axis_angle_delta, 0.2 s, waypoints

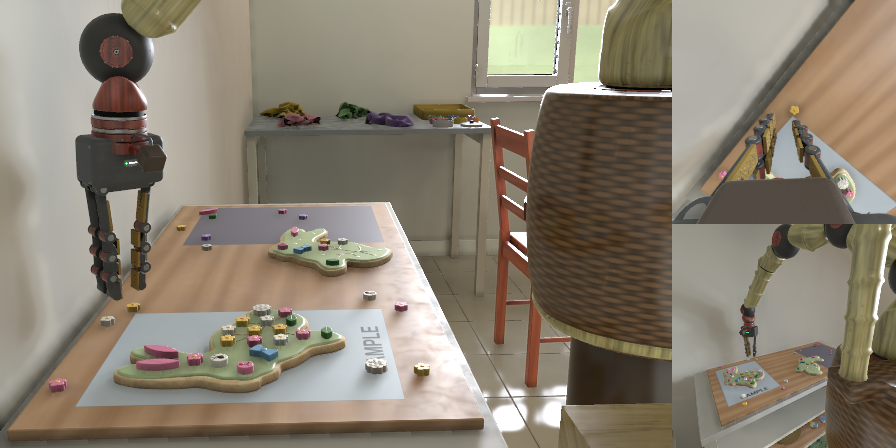R 657 402 69, 7 0 -100, -43 -90 -3, 26. Base. Camera 118 1092 353, 33 -91 -25, -94 -34 -1

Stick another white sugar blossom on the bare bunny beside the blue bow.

position: 0.9 2.2 -0.7; rotation: 0.07 -0.10 0.99 5.9
base: 0.0 0.0 0.0
